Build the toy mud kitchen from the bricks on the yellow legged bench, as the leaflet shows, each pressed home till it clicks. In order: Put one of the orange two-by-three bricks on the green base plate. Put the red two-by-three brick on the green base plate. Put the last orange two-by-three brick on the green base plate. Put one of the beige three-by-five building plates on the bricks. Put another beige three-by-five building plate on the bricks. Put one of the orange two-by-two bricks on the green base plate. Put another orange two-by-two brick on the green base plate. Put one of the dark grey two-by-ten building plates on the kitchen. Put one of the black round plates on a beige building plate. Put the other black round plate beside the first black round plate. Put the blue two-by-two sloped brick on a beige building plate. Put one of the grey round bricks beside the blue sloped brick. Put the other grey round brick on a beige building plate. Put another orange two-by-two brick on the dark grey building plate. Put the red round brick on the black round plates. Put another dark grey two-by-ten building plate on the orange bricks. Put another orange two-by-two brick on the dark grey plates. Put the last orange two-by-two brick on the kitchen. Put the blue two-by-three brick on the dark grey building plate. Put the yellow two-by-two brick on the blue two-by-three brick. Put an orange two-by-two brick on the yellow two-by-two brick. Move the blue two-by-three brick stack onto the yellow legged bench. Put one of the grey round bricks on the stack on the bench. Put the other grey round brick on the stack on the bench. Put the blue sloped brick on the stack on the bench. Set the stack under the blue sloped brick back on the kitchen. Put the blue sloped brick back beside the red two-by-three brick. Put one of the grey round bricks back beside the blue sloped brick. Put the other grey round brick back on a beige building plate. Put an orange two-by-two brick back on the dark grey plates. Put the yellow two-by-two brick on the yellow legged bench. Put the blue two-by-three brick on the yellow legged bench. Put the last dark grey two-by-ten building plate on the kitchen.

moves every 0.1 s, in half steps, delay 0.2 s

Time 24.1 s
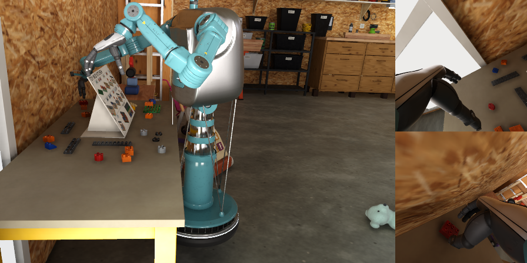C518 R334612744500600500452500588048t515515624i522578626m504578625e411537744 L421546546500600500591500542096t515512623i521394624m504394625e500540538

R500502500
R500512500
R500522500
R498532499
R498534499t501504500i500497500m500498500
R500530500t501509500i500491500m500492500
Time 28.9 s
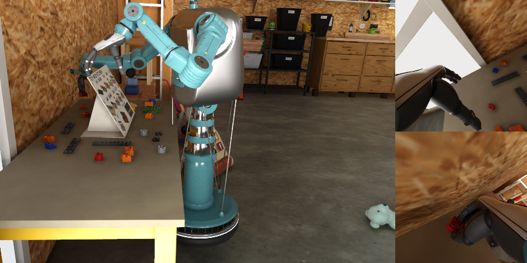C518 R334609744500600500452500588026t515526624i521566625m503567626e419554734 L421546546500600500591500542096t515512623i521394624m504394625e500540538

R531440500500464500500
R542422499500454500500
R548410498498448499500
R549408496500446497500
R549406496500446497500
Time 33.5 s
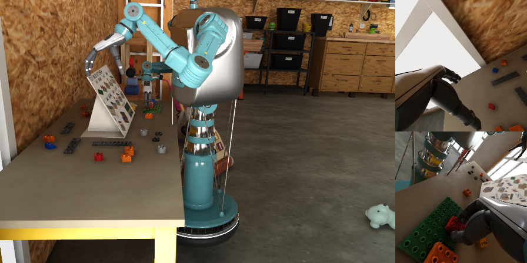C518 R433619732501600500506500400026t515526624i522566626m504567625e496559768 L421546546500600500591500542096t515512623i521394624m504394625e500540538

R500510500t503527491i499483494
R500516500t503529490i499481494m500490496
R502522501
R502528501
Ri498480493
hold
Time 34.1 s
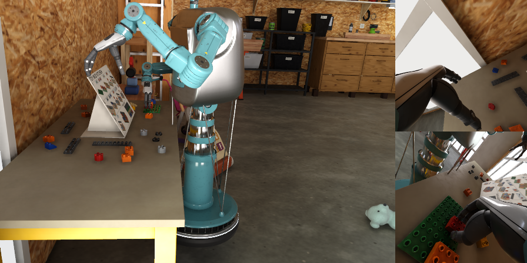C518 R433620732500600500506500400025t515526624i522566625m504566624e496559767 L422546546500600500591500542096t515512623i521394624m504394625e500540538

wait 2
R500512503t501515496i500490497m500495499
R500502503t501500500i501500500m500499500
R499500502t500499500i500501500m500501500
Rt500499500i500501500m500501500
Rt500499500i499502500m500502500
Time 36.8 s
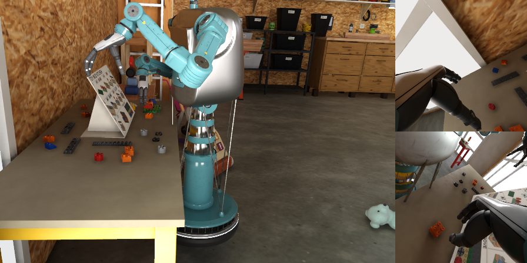C518 R434604685500600500506500400040t515519624i521574625m504574625e482573752 L421546546500600500591500542096t515512623i521394624m504394625e500540538

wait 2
B500501500
B502509500
R501500498 B505523500
B509538501
B512548501
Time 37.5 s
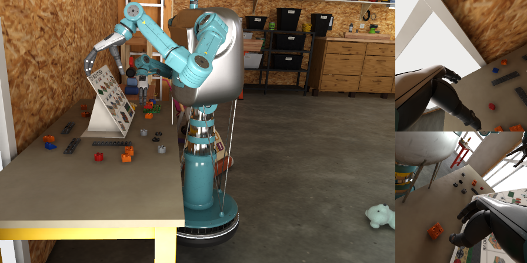C518 R434604684501600500506500400040t515519624i521574625m504574625e482573751 L421546546500600499591500542096t515512623i521394624m504394625e500540537

B513550501
B511545501
B508534501
B505519500
hold
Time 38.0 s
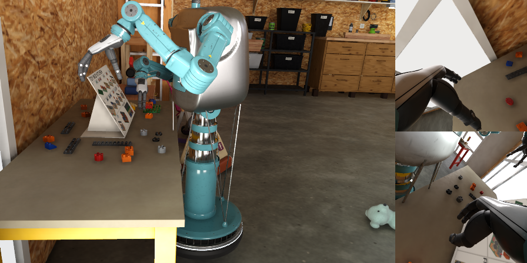C518 R437604659501600500506500400040t515519624i521574625m504574625e485573726 L425546520500600500591500542096t515512623i521394624m504394625e503540513

hold
hold
hold
hold
hold
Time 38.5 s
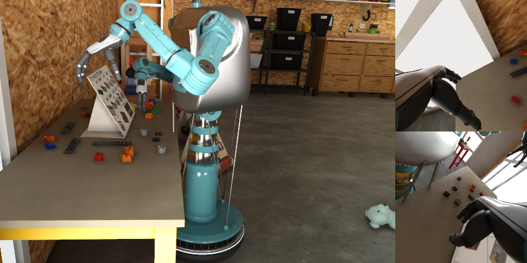C518 R437604654500600500506500400040t515519624i521574625m504574625e485573721 L425546516500600499591500542096t515512623i521394624m504394625e504540508

hold
R501500480
R501498454500498500500t500497500i500503500m500503500
R501496426500496500500t500492500i500509500m500509500
R501496408500496500500t500489500i500511500m500512500e466530425
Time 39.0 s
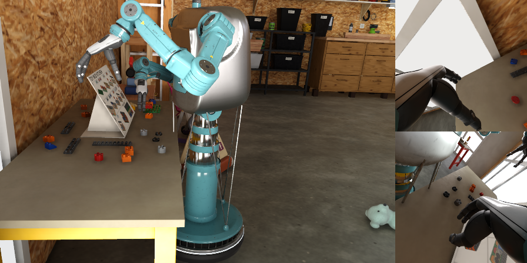C518 R437604653501600500506500400040t515519624i521574625m504574625e485574720 L425546516500600500591500542096t515512623i521394624m504394625e504540508

R501496395500496500500e466530412
R502496390500494500500i500504500e454520421
R503494389499494502500e441510430
R502494390497494500500e430502440
R503496389497496500500e419494444
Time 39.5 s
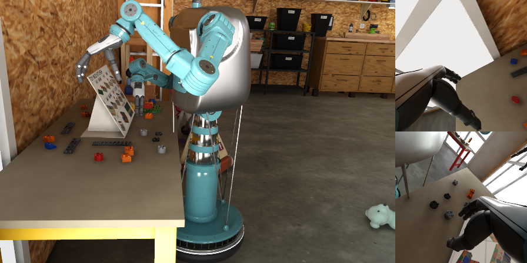C518 R438603629501600501510501401062t515508624i521585625m504586625e475580702 L425546516500600499591500542096t515512623i521394624m504394625e503540508

R502496390500496500500e415484443
R502496390498496499500e416476436
R501496389497494500500e423472429
R502498390e449474417
R502498390498496499500e471472409
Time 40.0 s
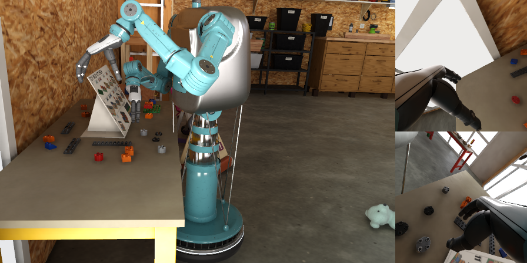C518 R438602599500600501515501401063t515508624i521586626m504587625e454578685 L425546516500600499591500542096t515512623i521394624m504394625e504540508

R503502389498494499500e469462412
R502510390497494500500e456450418
R502526400497496500500e457446426
R502540413e469448433
R500546446497498497500e483462458
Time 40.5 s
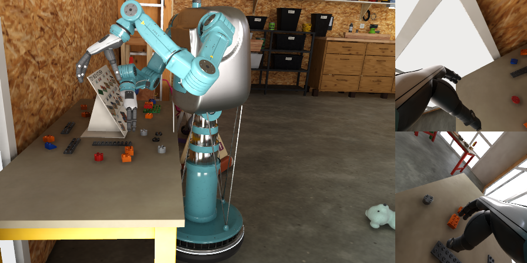C518 R439603570500600501520501402063t515508624i521586626m504587625e442568662 L425546516500600499591500542096t515512623i521394624m504394625e504540508

R499542476e491482482
R499526494e495496496
R500510500497500500500
hold
hold
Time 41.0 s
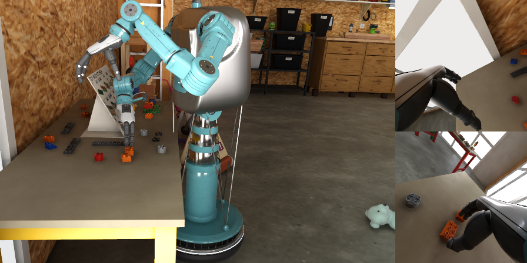C518 R439612558500600501522501402063t515508624i521586626m504587625e437560651 L425546516500600500591500542096t515512623i521394624m504394625e503540508

R500512500
R498524499e498496496
R501532498e494490495
R500532500t500504500i500498500m500497501e494490495
R500528500t500510500i500492500m500492501e497494495
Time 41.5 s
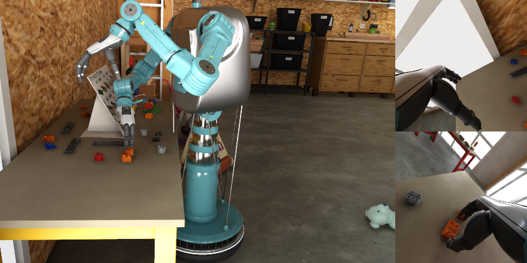C518 R439615558500600500522500402063t515508624i521586626m504587625e437560652 L425546516500600500591500542096t515512623i521394624m504394625e503540508

R500520500t500513500i500488500m500488500e497496495
R500510500t500512500i500488500m500488500
Rt500501500i500499500m500499500
Rt501509499i500495499m501499499
Rt502518496i499490498m501496498
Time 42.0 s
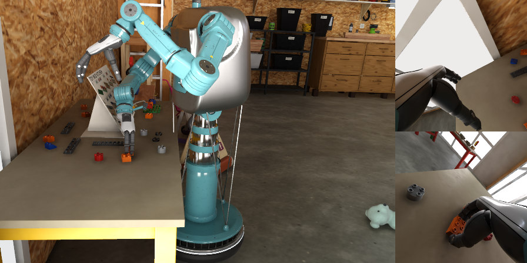C518 R439621557500600500522500402044t515517624i521577626m504577626e436558650 L425546516500600500591500542096t515512623i521394624m504394625e504540508

Rt502523495i499486497m500493498
R498498499
R498482499t501523495i500483497m500490498e486490501
R499460502e468478507
R494440516e444462521
R492426535e433458538
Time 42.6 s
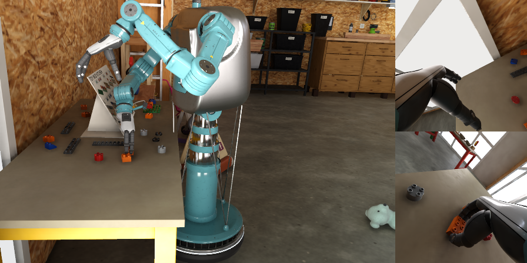C518 R439620557500600500522500402042t515519624i521576625m504577625e435557651 L425546516500600500591500542096t515512623i521394624m504394625e504540508

R487426557e437466557
R486432571
R482440581
R481446586
R479448589e471490585
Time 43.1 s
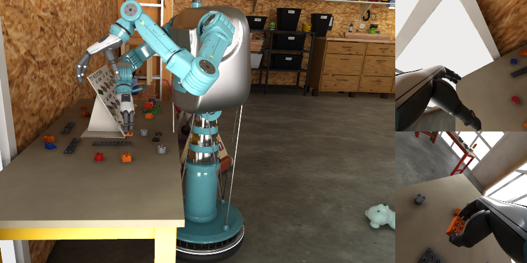C518 R436602568499600499522499402042t515519624i522575626m504576625e420549663 L425546516500600500591500542096t515512623i521394624m504394625e504540508

R478452590
R479456586
R481458580
R485466563
R488478542
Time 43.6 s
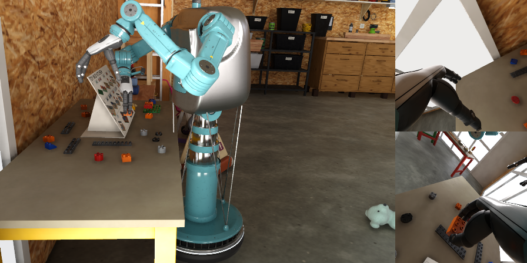C518 R431589591500600499522499402042t515519624i522575626m504576625e413545685 L425546516500600500591500542096t515512623i521394624m504394625e504540508

R495490522
R498496509
hold
hold
Rt503524494m500492498 B500499499
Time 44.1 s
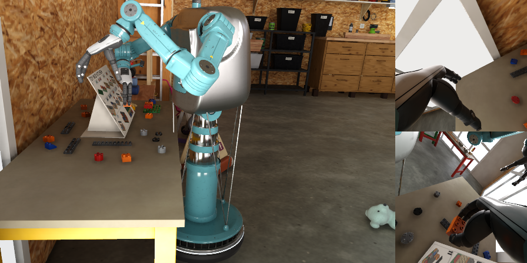C518 R429584601500600499522500402042t515519624i522575626m504576625e412542695 L425546516500600500591500542096t515512623i521394624m504394625e504540508

B498500490
B494500473
B491501456
B489501444
B488501440
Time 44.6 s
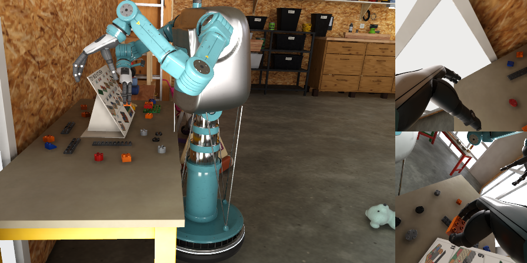C518 R428584606500600500517500401042t516519624i522575626m504576625e415542699 L420546521500600500593500537096t515512623i521394624m504394625e500540509

B488501443
B490501453
B493501468
B497500487
hold
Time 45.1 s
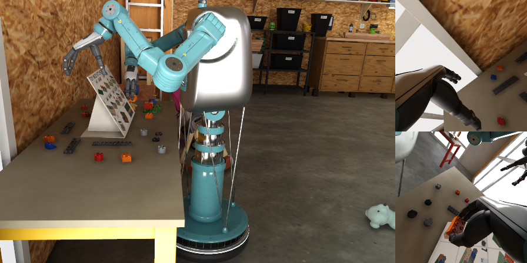C518 R430583625500600500497500400042t516519624i522576626m504576625e436542719 L405546544500600499598500518096t515512623i521394624m504394625e480540516

hold
hold
hold
R484486497500506500500
R464472497500514500500
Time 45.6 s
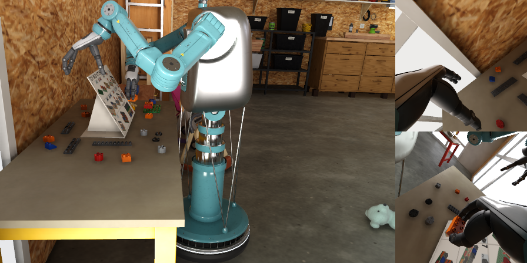C518 R430584626500600500496500400042t516519624i522576626m504576625e438542721 L404546545500600500599500517096t515512623i521394624m504394625e478540517

R445458510500522500500
R436450535500530500500
R445456568500534500500
R463470593500534500500
R483484606500534500500
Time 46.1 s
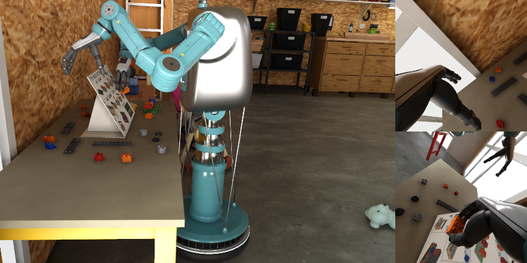C518 R418574631500600499477499403042t516519624i522576626m504576625e437538723 L404546545500600500599500517096t515512623i521394624m504394625e478540517

R496492610500534500500
R502498613501534498500
R502500613503534499500
R505500612503534499500
R505500612500534500500
